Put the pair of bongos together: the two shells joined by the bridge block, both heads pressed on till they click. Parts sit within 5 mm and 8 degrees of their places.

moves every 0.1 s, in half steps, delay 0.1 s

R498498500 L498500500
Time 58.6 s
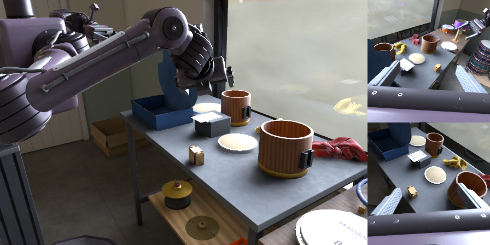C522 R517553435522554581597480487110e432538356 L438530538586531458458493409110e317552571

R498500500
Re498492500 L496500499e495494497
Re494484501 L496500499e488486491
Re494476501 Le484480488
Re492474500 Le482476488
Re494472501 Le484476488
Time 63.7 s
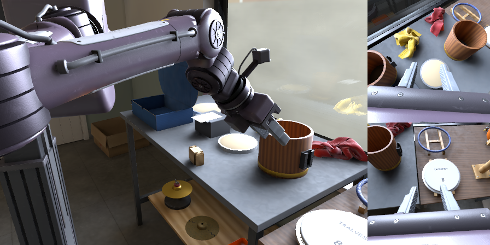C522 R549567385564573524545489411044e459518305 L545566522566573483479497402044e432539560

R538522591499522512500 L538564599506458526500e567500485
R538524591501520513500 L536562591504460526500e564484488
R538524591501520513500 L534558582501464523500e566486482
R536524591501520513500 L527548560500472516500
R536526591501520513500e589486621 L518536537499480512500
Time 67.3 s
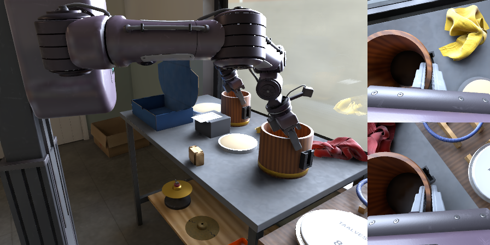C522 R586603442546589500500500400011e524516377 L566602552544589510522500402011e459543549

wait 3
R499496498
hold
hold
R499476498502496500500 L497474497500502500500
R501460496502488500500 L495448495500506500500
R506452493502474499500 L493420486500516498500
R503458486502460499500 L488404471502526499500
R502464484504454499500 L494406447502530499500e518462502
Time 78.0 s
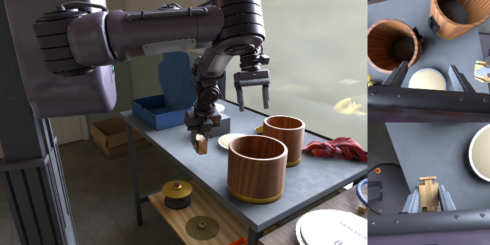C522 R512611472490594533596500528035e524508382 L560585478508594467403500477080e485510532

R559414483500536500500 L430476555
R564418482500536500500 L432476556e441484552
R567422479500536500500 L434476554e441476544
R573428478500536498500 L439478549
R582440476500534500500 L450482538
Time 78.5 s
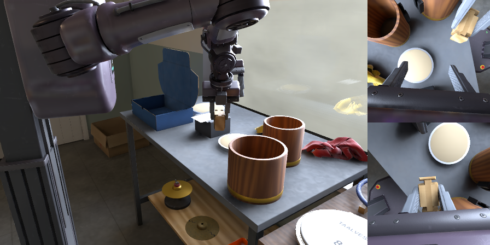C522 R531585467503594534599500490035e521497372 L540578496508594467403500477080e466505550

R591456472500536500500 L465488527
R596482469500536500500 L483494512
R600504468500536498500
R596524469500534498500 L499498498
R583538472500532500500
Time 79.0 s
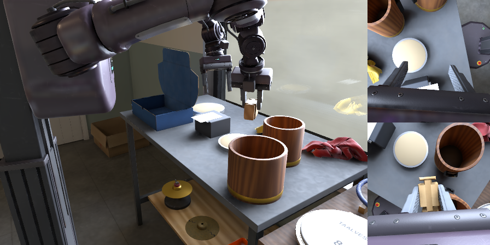C522 R557576460515594531590500457035e521495369 L532575503508594466403500477080e458504555

R556542480500526500500
R529538490499520498500
R510522494
hold
hold
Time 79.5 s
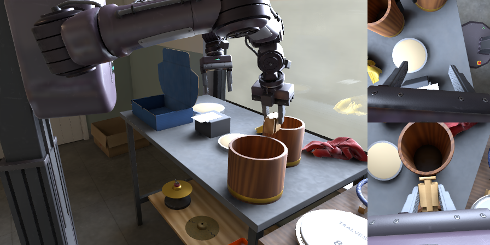C522 R571586456521594526579500439035e522501373 L532575503508594467403500477080e458504555

hold
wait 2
L499498498
L501498496
hold
hold
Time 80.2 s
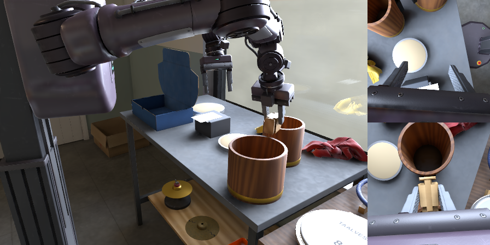C522 R571586456521594526579499439035e522501373 L533575503508594467403500477080e458504554

hold
R500516498502502500500
R500534498
R500544498e504518511
R499544498
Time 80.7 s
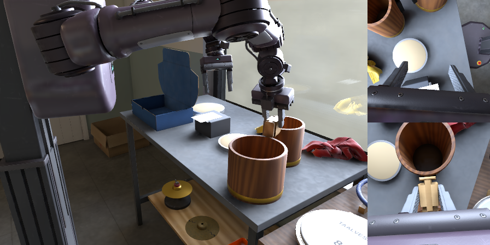C522 R571590456521594527578500438035e523504373 L533575503508594467403500477080e458504554

R497538497
R499530498
R499526498
R499526498
R499532498
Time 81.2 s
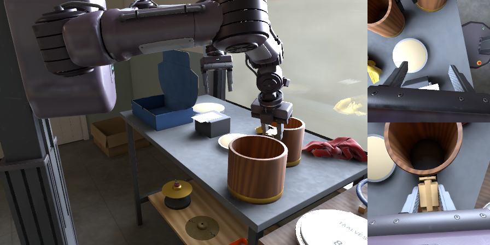C522 R571601456521594527579500438035e523508375 L533575503508594467403500477080e458504554

R499538498
R499538498
R497534497500500500517
R497520497
hold
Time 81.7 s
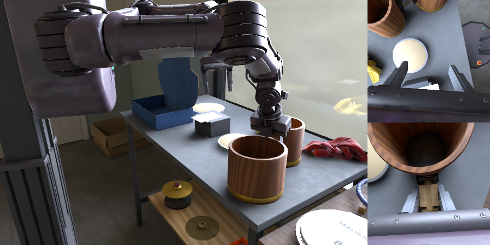C522 R571611456521594527578500438035e524514376 L533575503508594467403500477080e458504554

hold
hold
hold
hold
hold
hold
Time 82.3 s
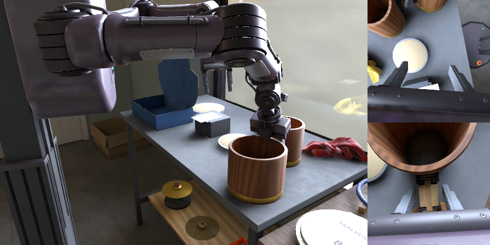C522 R571612455521594527578500438052e524514376 L533575503508594467403500477080e458504554

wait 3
R499480498 L497478497e503482495
R499458498 L497456497e499466494
R497436497 L497432497e499446487
R497422497 L499416498e496430481
R499412498 L499406498e493426476
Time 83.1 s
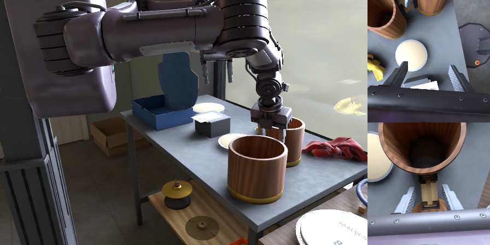C522 R571601455521594527579500438052e524510375 L532564503508594466403500477080e457497554

R499412498 L499406498e494430472
R499414498 L499408498e495436470
R499420498 L499414498e493440468
R499436498 L499432498e496452472
R499454498 L499452498e499466477
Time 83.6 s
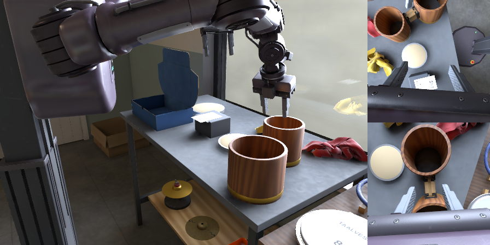C522 R571578455521594527578500438052e521498372 L533539503508594467403500477080e453478547

R498478500 L499476498e503482486
L499492498e506494493
hold
R499500498
hold
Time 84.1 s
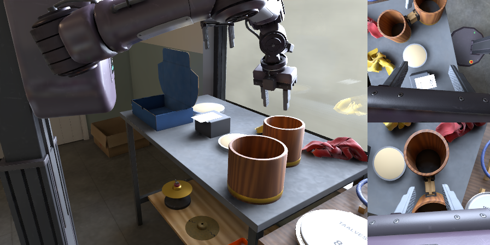C522 R571574455521594527578500438052e521495372 L533535503508594467403500477080e452473544

B500504501
B501511502
B501520503
B502527505
B502534506
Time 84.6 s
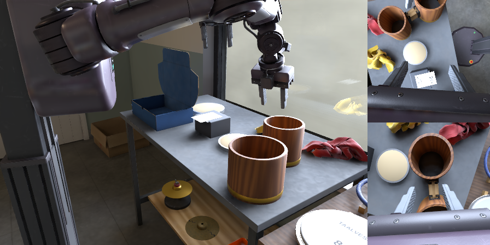C522 R570574459521594528579501438052e520495377 L532535506508594467403500477080e451473549

B503541507
B503547508
B503551510
B503554510
B503557510
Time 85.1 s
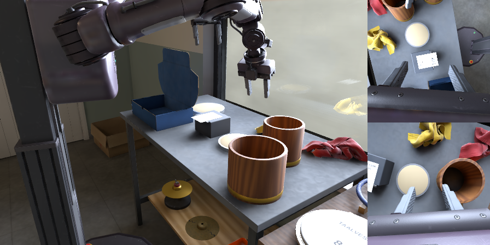C522 R564574492520594528581500441052e518495403 L524535537509594467404500473080e443474573

B503560511
B504562512
B504562511
R498498500 B503561511
B503558511
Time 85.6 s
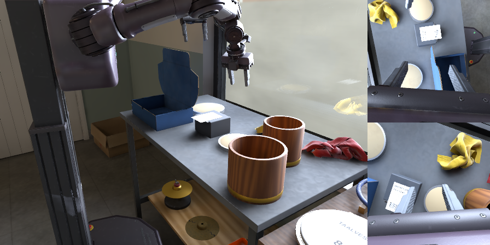C522 R555574532519594528583500445052e513495440 L513535576510594467405500469080e431474607

B503555510
B503552509
B503547508
B503541508
B502535506
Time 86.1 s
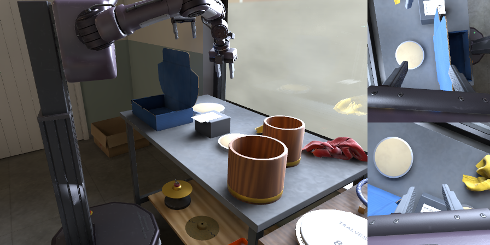C522 R546574565518594529585500448052e507495473 L503535608512594468406500466080e419473637

B502528505
B501521504
B501513503
hold
L499498496
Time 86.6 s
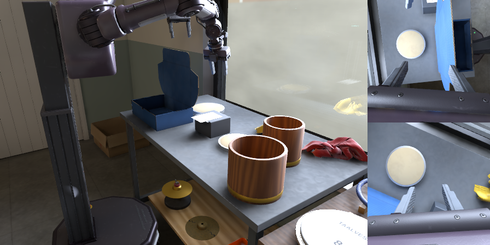C522 R542574579517594529586500449052e504495489 L498535621512594468407500464080e413473651

hold
hold
hold
hold
hold
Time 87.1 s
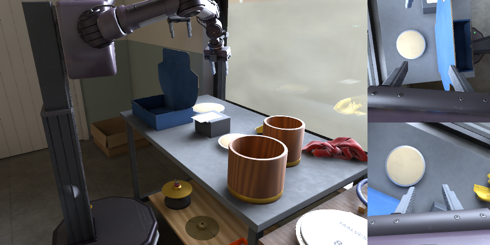C522 R542574578517594529586500449052e504495489 L498535620512594468407500464080e413474651

hold
hold
R496520499500488500528 L504514509500498500500
R493544504500476500500 L511534525500496500500
R491568510500464500500 L518556539500494500500
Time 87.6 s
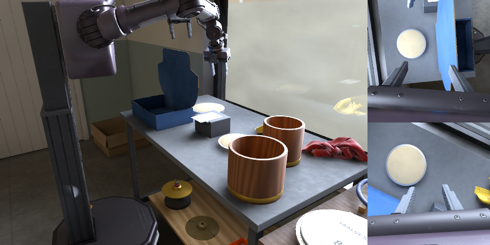C522 R542577579515594530589500455052e504496489 L499537622512594468407500463080e413474651

R491584512500452500500 L521572544500494500500
R489592512500448500500 L522582540500492500500
R487594511502448499500 L521584532500492498500
R488592509502448499500 L521588525502492499500
R488584507500452500500 L518590519502492500500e530552511
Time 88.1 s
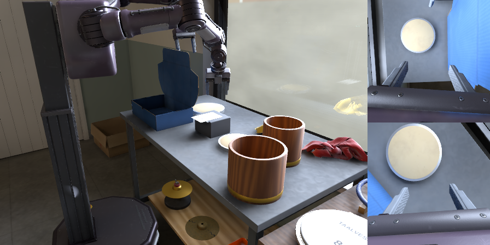C522 R539602583500594534600500499080e506507495 L505559633514594469410500457080e418483655

R490568506500462500500 L518594510500492500500
R493548504502472499500 L519594506500492498500
R496522501502486499500 L516594500500492498500
L515592495500490498500
R497498497500500500500 L515592489500492498500
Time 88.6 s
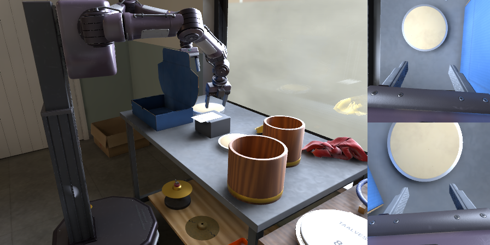C522 R538616585491594533597500526080e505515504 L511586636517594470413499450080e425496657

L515594487502492500500
R499498498 L514592485502492500500
L512584482500492498500
R499498498 L509566486500494498500
L505546487500496498500
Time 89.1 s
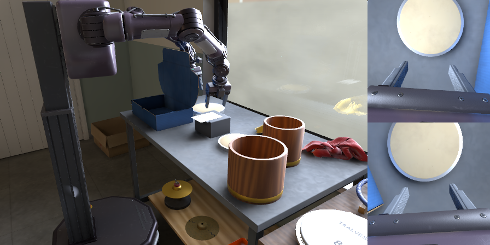C522 R538616585491594533597500526080e505515504 L515611633519594472417500444080e432510655

L502522492
hold
hold
L497498497
R499502498 L499502498
R496518501 L499518496500498502500
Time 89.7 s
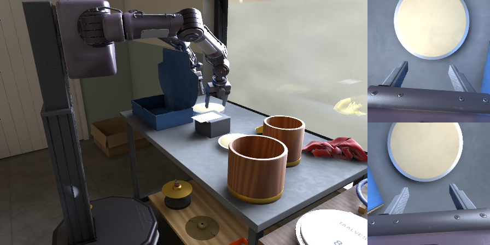C522 R538616585491594533597500526080e505515505 L516616632520594472418500443080e434513654

R495536505 L502536492
R494548507 L502546490
R494548507 L502546490
R495536505 L502536492
R495520505 L502520490
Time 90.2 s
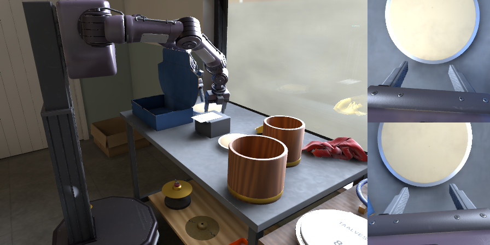C522 R537627587491594533597500526080e503522509 L517627630519594472418499442080e438519652

R492508506 L501508486
R494500509 L503500486
R495498505 L502498490
hold
hold
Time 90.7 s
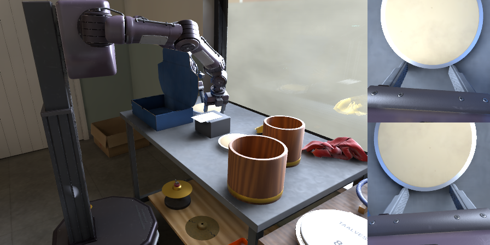C522 R536629589491594533597500526080e502524512 L517629629519594472419499442081e439521650

R495474503 L500474492
R495448503 L500448492
R495424503 L502422492
R493410503 L500408492
R496402501 L502402492e491448504
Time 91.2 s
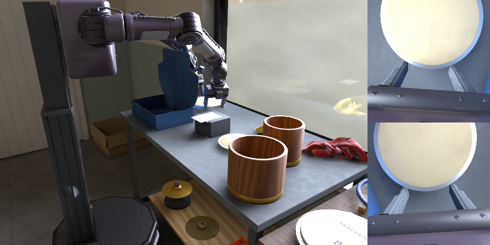C522 R536618589492594532597500526080e503518509 L518617629519594473419500442081e437516652

R495400503 L502400492
R495402503 L500402492
R495406503 L500406492
R493422503 L500422492
R493440503 L500440492
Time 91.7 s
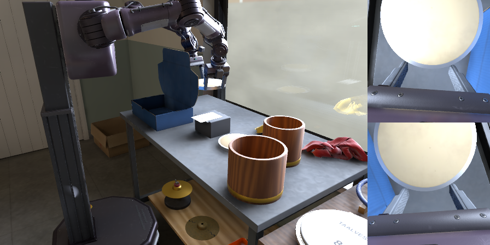C522 R536592589492594532597500526080e504503503 L518592629519594473419500442081e432502654

R495466503 L502466492
L502486492
hold
hold
hold
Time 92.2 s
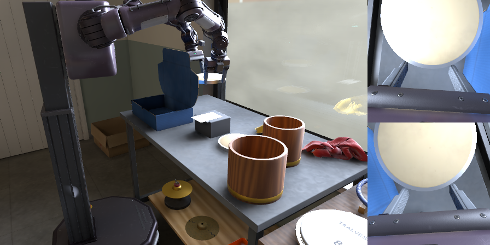C522 R537587589492594532597500526080e503499503 L518587629519594473419499442081e431499654

hold
B500499500
B500498500
B500496499
B501494498
B501493498
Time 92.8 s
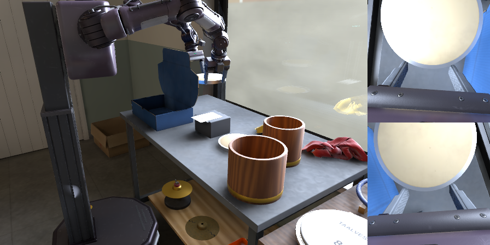C522 R537587587492594532597500525080e503499502 L518587628519594473418499442081e431499653

B501492498
B501491498
B501491497
B501491497
B501490497
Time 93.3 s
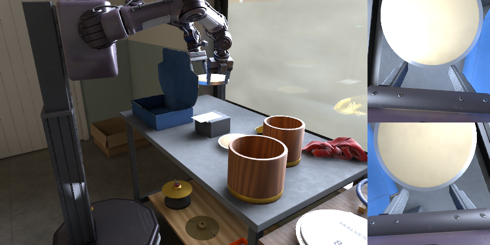C522 R540587582492594532597500524080e505499497 L521587622519594472418499443081e435499649

B501490498
B501491497
B501491497
B501492498
B501493499
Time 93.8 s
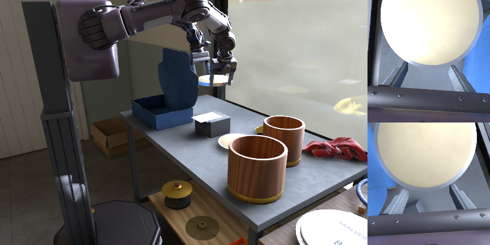C522 R543587575492594533597500523080e507499491 L525587616518594472417499444081e438499644

B501495498
B500496499
hold
hold
B500499499
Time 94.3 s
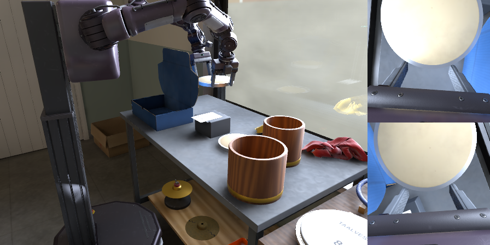C522 R544587573492594533597500523080e508499488 L526587613518594472417499444081e440499641

B501497499
B501496499
B501494498
B501493498
B501492498
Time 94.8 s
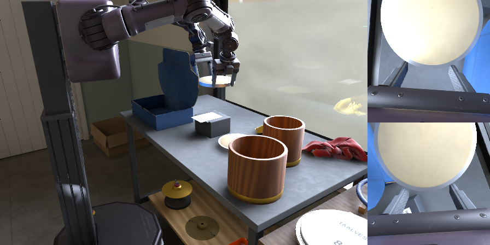C522 R545587571492594533597500523080e509499486 L527587611518594472417499444081e441499639

B501491498
B501490497
B501490497
B501491497
B501491497
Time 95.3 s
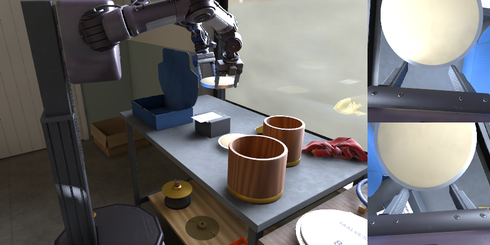C522 R548587564493594533598500522080e511499480 L531587605518594472416499445081e445499634

B501491498
B501491498
B501492498
B501494498
B500495498
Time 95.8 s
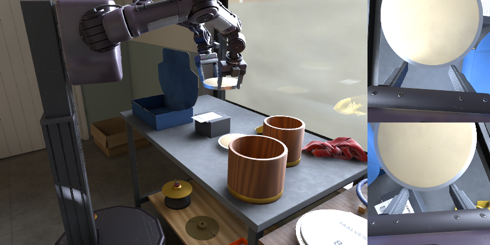C522 R550587559493594533598500521080e513499475 L533587600518594472416500446081e448499630

B500496499
hold
hold
B500499499
B500497499
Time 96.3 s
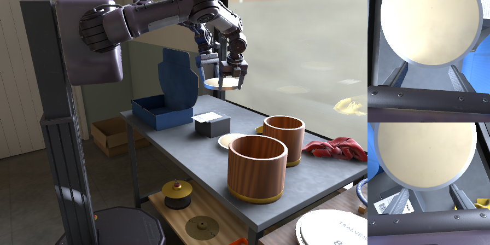C522 R551587557493594533598500521080e513499473 L534587598517594472416500446081e449499628

B501495499
B501494498
B501493498
B501492498
B501491498
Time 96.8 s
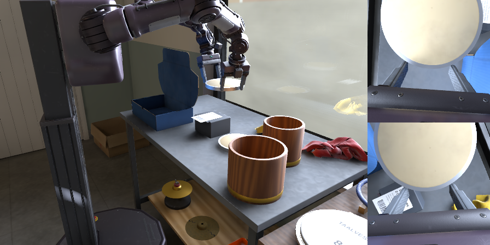C522 R552587553493594533598500520080e514499470 L536587594517594472415499447081e451499625

B501490497
B501490497
B501490497
B501491497
B501491498
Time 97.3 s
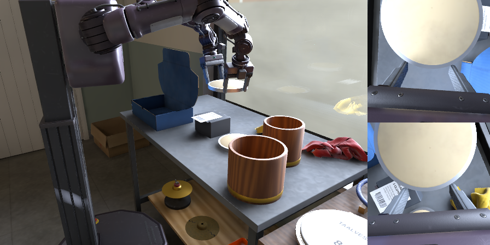C522 R555587547494594533598500519080e516499464 L539587588517594471415500448081e454499620

B501492498
B501492498
B501494498
B500495499
B500497499
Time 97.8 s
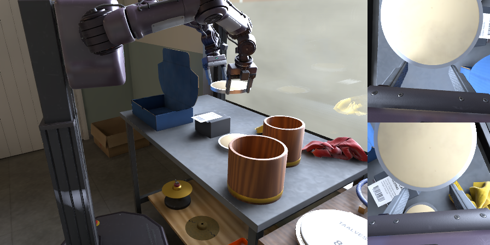C522 R557587542494594533598500518080e517499459 L541587583517594471414500448081e457499615

hold
B500499500
B500498500
B501497499
B501496498
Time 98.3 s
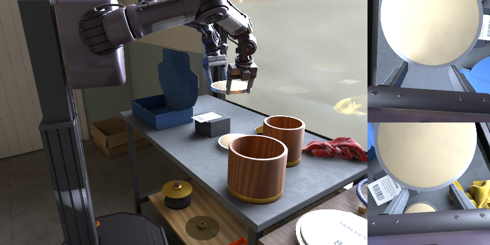C522 R557587541494594533598500518080e517499458 L542587582517594471414499448081e457499614

B501494498
B501492498
B501491498
B501491497
B501491497
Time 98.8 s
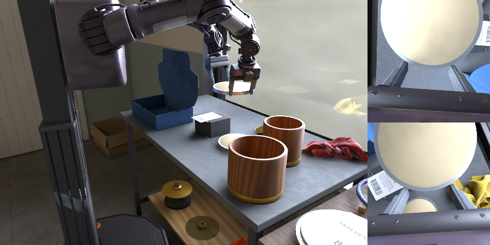C522 R559587536494594533599500517080e519499453 L544587577516594471414499449081e460499611

B501490497
B501490498
B501491498
B501491497
B501492497
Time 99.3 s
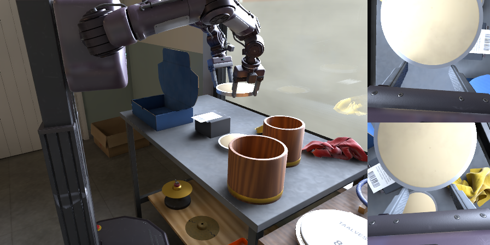C522 R562587529495594533599500516080e520499448 L547587571516594471413500450081e463499605

B501493498
B500494499
B500495499
B500497499
hold
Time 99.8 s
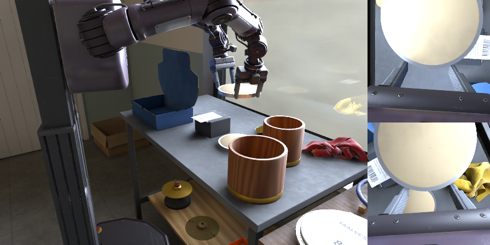C522 R563587525495594533599500515080e521499443 L549587567516594471413500451081e465499601

B500499500
B501498500
B501497499
B500495498
B500493498
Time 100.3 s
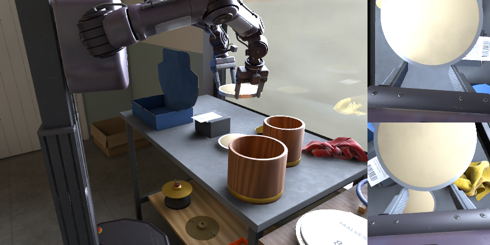C522 R564587524495594533599500515080e522499442 L549587566516594471413499451081e466499600

B501492498
B501492498
B501491497
B501490497
B501490497
